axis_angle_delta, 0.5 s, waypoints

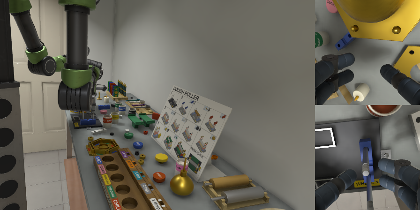R 348 48 95, -1 -2 -100, -50 -87 2, 27, tips 0 -22 145, 12 21 147, -12 22 147. L 564 347 141, 18 -41 -90, -30 85 -44, 32, tips 0 25 146, 12 -24 146, -12 -24 146. Base. Camera -379 -850 456, 81 53 -26, 57 -82 10

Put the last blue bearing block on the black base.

right position: 2.0 -9.3 8.2; rotation: -0.73 0.18 -0.66 3.6; gripper: 4.1; thumb: 0.0 -0.8 0.0; index: 0.0 0.7 0.0; middle: 0.0 0.7 0.0
left position: 5.7 -10.1 -5.8; rotation: 0.50 0.05 -0.86 44.7; gripper: 3.2; thumb: 0.0 0.0 0.0; index: 0.0 0.0 0.0; middle: 0.0 0.0 0.0
base: 0.0 0.0 0.0
